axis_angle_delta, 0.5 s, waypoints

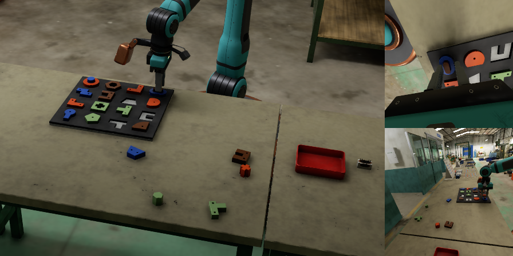R 493 -236 54, 0 0 -100, 99 -13 0, 29. Camera 2238 -70 1040, -84 -2 -55, -7 100 6

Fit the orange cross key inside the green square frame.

position: 16.1 12.2 1.3; rotation: 0.00 -0.02 -1.00 10.8; gripper: 4.2
